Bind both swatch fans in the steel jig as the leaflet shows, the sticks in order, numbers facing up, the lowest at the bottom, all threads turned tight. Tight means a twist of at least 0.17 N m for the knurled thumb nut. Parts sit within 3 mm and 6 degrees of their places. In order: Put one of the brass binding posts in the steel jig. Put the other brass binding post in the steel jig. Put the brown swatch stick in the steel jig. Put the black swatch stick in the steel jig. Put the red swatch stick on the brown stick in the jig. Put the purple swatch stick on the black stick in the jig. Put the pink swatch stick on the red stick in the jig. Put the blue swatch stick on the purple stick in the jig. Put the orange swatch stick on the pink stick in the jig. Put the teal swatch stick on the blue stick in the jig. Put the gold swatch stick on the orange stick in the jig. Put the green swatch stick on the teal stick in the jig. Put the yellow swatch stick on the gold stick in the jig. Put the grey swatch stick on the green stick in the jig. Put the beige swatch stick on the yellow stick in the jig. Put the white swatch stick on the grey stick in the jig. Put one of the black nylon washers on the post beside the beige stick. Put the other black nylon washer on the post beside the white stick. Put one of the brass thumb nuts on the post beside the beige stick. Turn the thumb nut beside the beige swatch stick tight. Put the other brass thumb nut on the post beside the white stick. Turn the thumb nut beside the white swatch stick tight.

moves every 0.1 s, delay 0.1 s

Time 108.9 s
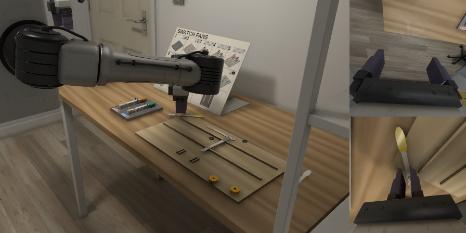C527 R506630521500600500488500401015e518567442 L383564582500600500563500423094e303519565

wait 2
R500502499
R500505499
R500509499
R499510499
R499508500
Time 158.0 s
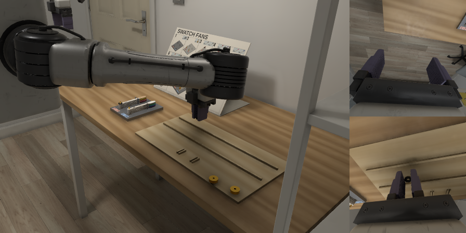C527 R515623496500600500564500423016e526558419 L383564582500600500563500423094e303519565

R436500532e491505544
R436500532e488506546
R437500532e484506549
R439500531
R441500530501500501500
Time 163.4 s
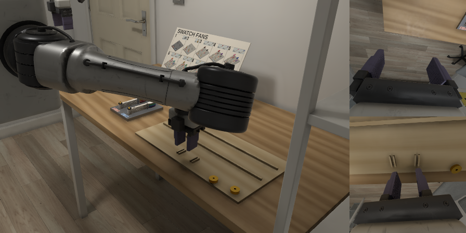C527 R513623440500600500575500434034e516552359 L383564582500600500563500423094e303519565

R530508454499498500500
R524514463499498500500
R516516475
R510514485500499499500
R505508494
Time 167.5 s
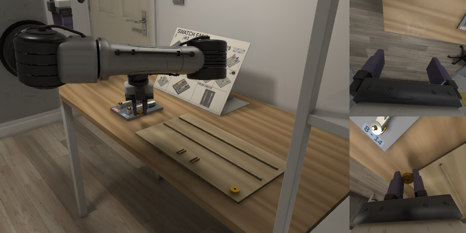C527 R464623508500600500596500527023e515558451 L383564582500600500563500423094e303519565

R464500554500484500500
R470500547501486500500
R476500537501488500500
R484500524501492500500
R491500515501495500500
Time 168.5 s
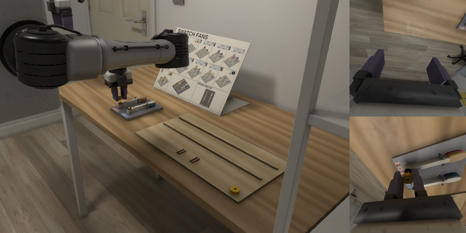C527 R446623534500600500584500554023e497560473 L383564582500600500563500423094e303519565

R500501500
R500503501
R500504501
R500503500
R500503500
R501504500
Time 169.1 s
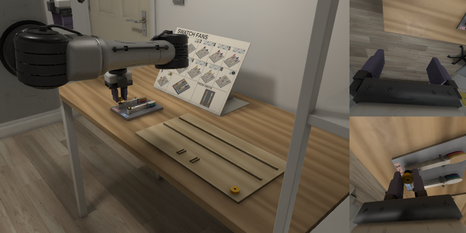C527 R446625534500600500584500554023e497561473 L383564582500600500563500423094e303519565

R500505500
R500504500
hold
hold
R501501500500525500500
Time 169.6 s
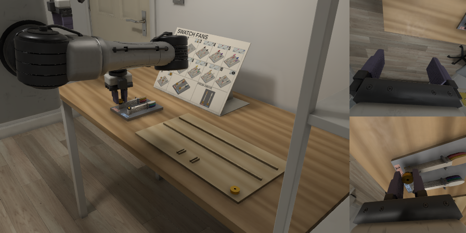C527 R446626534500600500584500554023e497561473 L383564582500600500563500423094e303519565

R501501500500549500500
R500501500500560500500
R500501500500561500500
R501501500500562500500
R501501500500562500500
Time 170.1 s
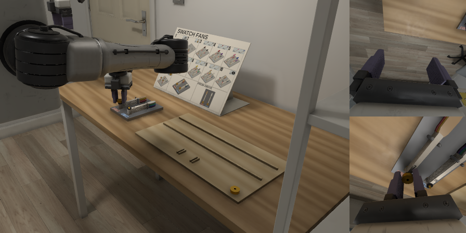C527 R446626534500600500595500468023e497565472 L383564582500600500563500423094e303519565

R501501500500561500500
R501501500500561500500
R501501500500561500500
R501501500500562500500
R501501500500562500500e499516495
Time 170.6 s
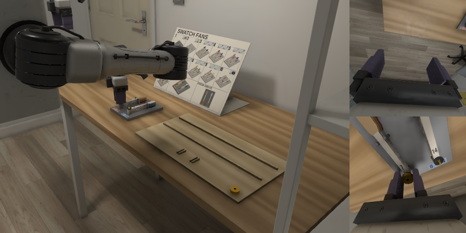C527 R446627534500600500513500401023e497569471 L383564582500600500563500423094e303519565

R500501500501561500500
R500501500501561500500
R500501500500561500500
R500501500500562500500
R500501500500562500500
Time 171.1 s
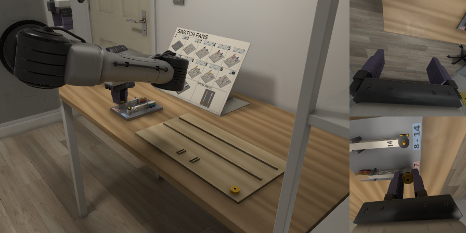C527 R446627534500600500416500445023e496577469 L383564582500600500563500423094e303519565

R501501500500561500500
R501501500500561500500
R501501500500561500500
R501501500500561499500
R501501500500562499500
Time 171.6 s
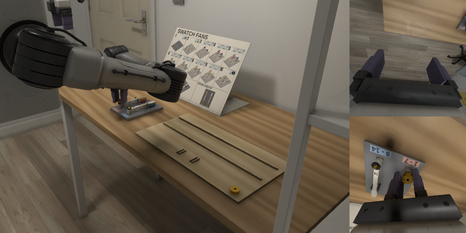C527 R446627534500600500414500550023e493584467 L383564582500600500563500423094e303519565

R500501500500562500500
R500501500500561500500e489521496
R500501500500560500500
R500501500500561500500
R500501500500557500500
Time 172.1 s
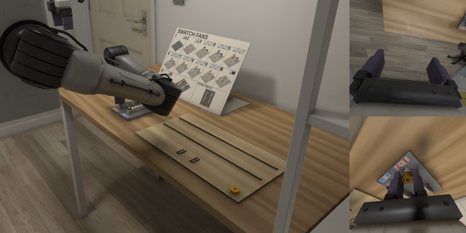C527 R446627534500600500508500600023e488594465 L383564582500600500563500423094e303519565

R500501500500536500500
R500501500500514500500
hold
hold
R500501500500500500510
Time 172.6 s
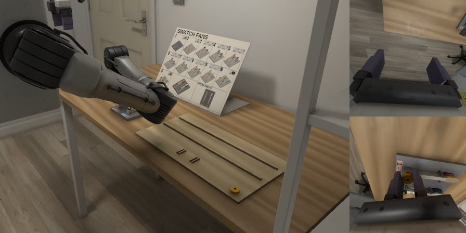C527 R446627534500600500549500587023e486597465 L383564582500600500563500423094e303519565

R500501500500500500508
hold
hold
R500500500500495500500
R500499501500475500500e509488502
R500499501500453500500e517474505
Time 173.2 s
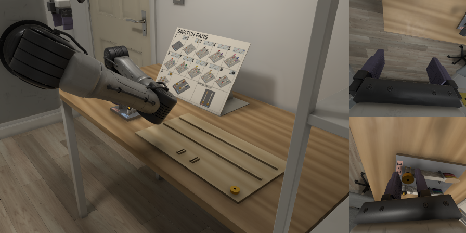C527 R446627534500600500544500590031e487596465 L383564582500600500563500423094e303519565

R501500500500442500500
R501500499500440500500
R500500499500439500500
R500500500500439500500
R500500501499440500500
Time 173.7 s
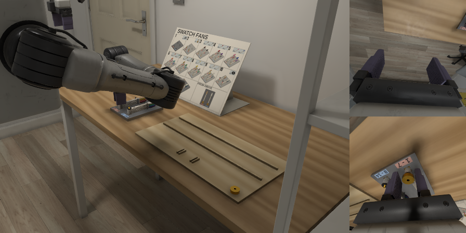C527 R446627534501600500443500582031e494584468 L383564582500600500563500423094e303519565

R500499500499440500500
R500499500500439500500
R500500500500439501500
R500500500500440501500
R500500500500440500500
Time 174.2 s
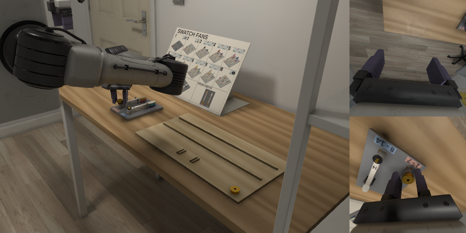C527 R446627534500600500401500486031e496575470 L383564582500600500563500423094e303519565

R500500500500439500500
R500500500500439500500
R500500500500439500500
R500500500500440500500
R500499500500440500500
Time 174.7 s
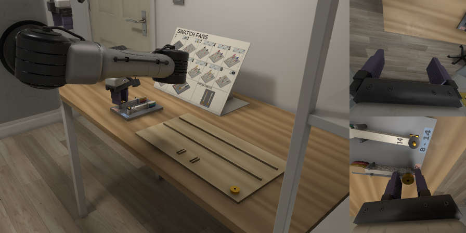C527 R446627534500600500469500405031e497569471 L383564582500600500563500423094e303519565

R500499500500439500500
R500500500500439500500
R500500500500440500500
R500500500500440500500
R500500500500439500500
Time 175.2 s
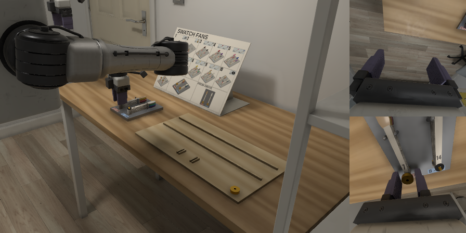C527 R446627534500600501571501429031e497564472 L383564582500600500563500423094e303519565

R500500500499439500500
R500500500499440500500
R500500500500440500500
R500500500500444500469
R500500500500464500500
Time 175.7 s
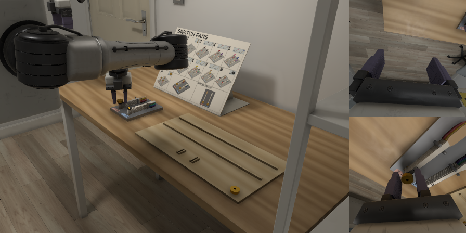C527 R446627534500600500598500521031e497561473 L383564582500600500563500423094e303519565

R500500500500486500500
R500500500
hold
hold
R500500500500504500500
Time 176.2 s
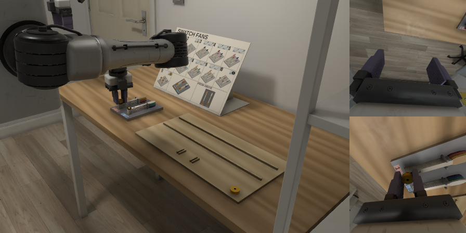C527 R446627534500600500586500551022e497560474 L383564582500600500563500423094e303519565

R500500500500524500500
R500500500500547500500
R500500500500558500500
R500500500500560500500e501509497
R500500500500561500500
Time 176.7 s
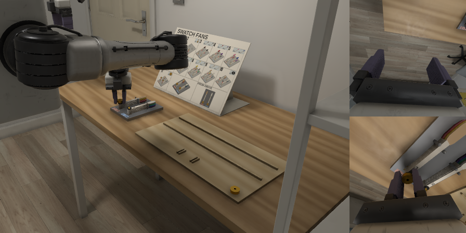C527 R446627534500600500599500486022e497562473 L383564582500600500563500423094e303519565

R500500500500561500500
R501500500500561500500
R501500500500560500500
R501500500500560500500
R501500500500561500500
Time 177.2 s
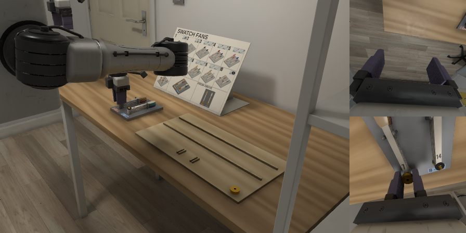C527 R446627534499600500532500405022e497567472 L383564582500600500563500423094e303519565

R501500500500561499500e499514496
R501500500500561499500
R501500500500561500500
R501500500500560500500
R501500500500560499500
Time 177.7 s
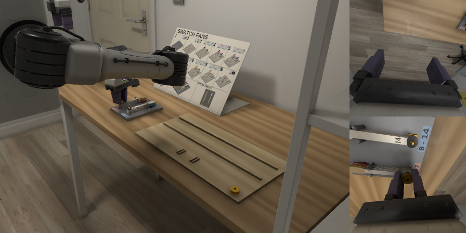C527 R446627534499600500429500429022e496573470 L383564582500600500563500423094e303519565

R501500500500561499500
R501500500500561500500
R501500500500561500500
R501500500500560500500
R500501500499561499500
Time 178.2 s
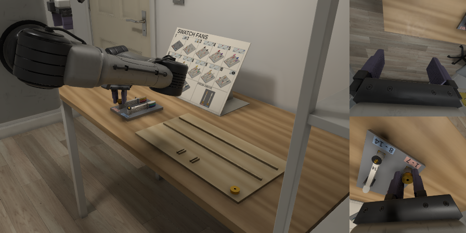C527 R446627534500600500405500532022e495580468 L383564582500600500563500423094e303519565

R500500500499561499500
R500500500500560500500
R500500499500560500500
R500500500500560500500
R500500500500561500500
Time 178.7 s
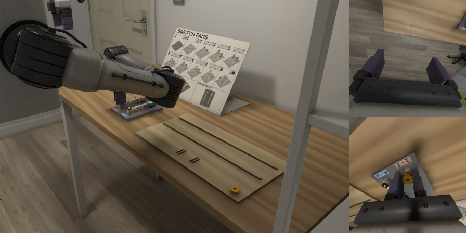C527 R446627534500600500486500599022e491588467 L383564582500600500563500423094e303519565

R500500500500557500500
R500501500500536500500
R500501500500514500500
hold
R500500500
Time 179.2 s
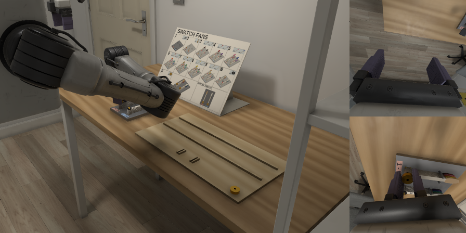C527 R446627534500600500549500587022e489593466 L383564582500600500563500423094e303519565

R500500500500500500510
hold
hold
hold
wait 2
R500500500500496500500
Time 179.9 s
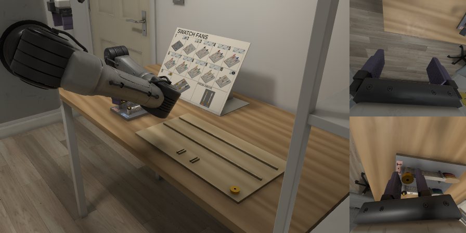C527 R446627534500600500549500587032e489593466 L383564582500600500563500423094e303519565

R500500500500475500500
R500500500500453500500
R501500500500442500500
R501500500500440500500
R500499500500439500500
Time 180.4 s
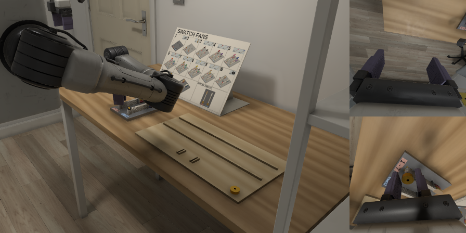C527 R446627534500600500484500599032e493586467 L383564582500600500563500423094e303519565

R500499500500439500500e505486503
R500500500500440500500
R500500500500440500500
R500500500500440500500
R500500500500439500500
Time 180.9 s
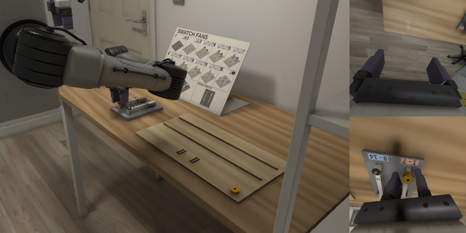C527 R446627534501600500405500530032e495578469 L383564582500600500563500423094e303519565

R499500500500439500500
R500499500500440500500
R500499500500439500500
R500500500500440500500
R500500500500440500500
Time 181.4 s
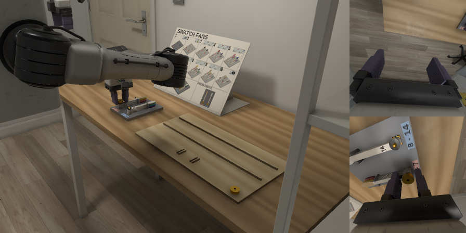C527 R446627534500600501431501428032e497571471 L383564582500600500563500423094e303519565

R500500500500439500500
R500500500500439500500
R500500500500440500500
R500500500499440500500
R500499500500439500500
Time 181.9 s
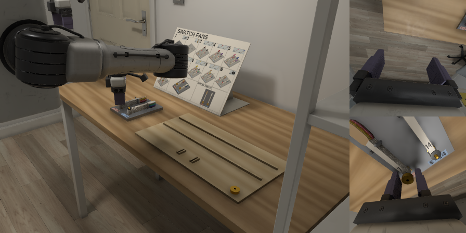C527 R446627534500600501534501406032e497565472 L383564582500600500563500423094e303519565

R500500500500439500500
R501500500500440500500
R500500500500440500500
R500500500500440500500
R500500500500439500500
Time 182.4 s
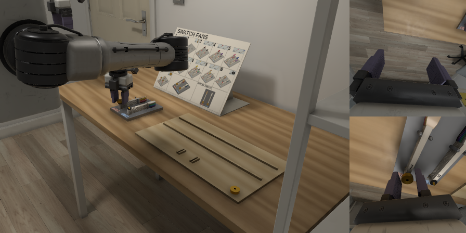C527 R446627534499600500599501488032e497561473 L383564582500600500563500423094e303519565

R500500500500444500468
R500500500500464500500
hold
hold
hold
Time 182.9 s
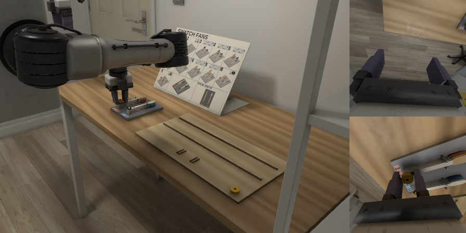C527 R446627534499600500586501551025e497559474 L383564582500600500563500423094e303519565

hold
R500500500500504500500
R500500500500524500500
R500500500500547500500
R500500500500558500500e500511498
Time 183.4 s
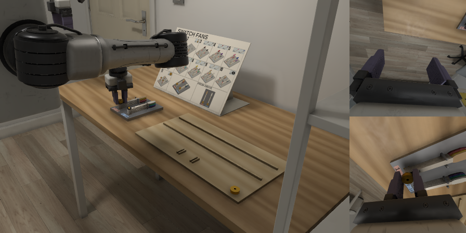C527 R446627534500600500596500529023e497560473 L383564582500600500563500423094e303519565

R500500500500560500500
R500500501500560500500
R500500501500560500500
R500500501500561500500
R501500500501561500500
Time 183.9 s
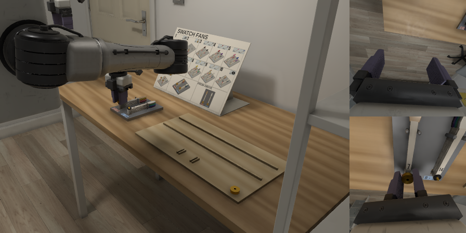C527 R446627534500600500570500428023e497565472 L383564582500600500563500423094e303519565

R501500500501561500500
R501500500500561500500
R501500500500561500500
R500500500500561500500
R500500500500560500500
